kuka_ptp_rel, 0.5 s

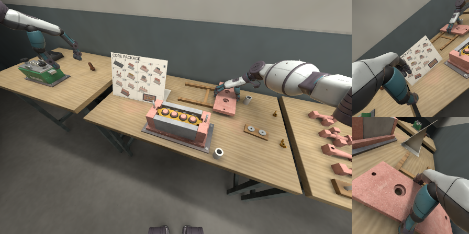R joints 106 45 -101 56 132 -56 -76, 866 -371 34, 1 0 -100, 36 93 0, 119, tips 22 -19 148, 30 137 148, 6 136 151. L joints 143 77 -105 99 103 -63 -8, 706 461 383, -1 -1 -100, -87 49 0, 69, tips 21 -13 153, 29 -103 155, 6 -103 155. Torso joints 446. Base. Head 0 51. Camera 208 -1 616, 63 0 -78, 0 -100 0

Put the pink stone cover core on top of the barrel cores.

R: PTP_REL {A1 0.45, A2 -2.08, A3 -0.64, A4 0.21, A5 -0.38, A6 1.38, A7 2.07}
R: SET_index({index_x -0.6, index_y 1.0, index_z -0.1})
L: PTP_REL {A1 0.06, A2 0.01, A3 0.03, A4 0.08, A5 -0.05, A6 -0.05, A7 0.09}
L: GRIP(69.3)
SET_base({forward 0.1, left 0.1, turn_left 0.04})
